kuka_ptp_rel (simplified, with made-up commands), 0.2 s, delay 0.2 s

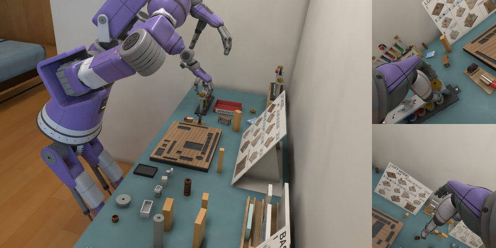R joints 140 20 -61 95 79 -115 69, 462 -26 1304, 0 0 -100, 100 0 0, 96, tips 15 -12 123, 21 106 124, 4 106 125, -13 107 122. L joints 76 112 -79 111 98 -23 -6, 351 506 922, 0 1 -100, -100 4 1, 38, tips 15 -20 124, 24 -73 125, 6 -74 126, -10 -40 66. Torso joints 433. Base. Camera 642 -1011 1552, -21 86 -47, 96 27 6

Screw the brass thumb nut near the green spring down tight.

R: PTP_REL {A1 -0.04, A2 0.04, A3 -0.01, A4 -0.03, A5 -0.03, A6 0.04, A7 -0.06}
L: PTP_REL {A1 4.06, A2 -0.86, A3 -1.84, A4 3.48, A5 -15.17, A6 -8.38, A7 22.79}
L: GRIP(38.0)
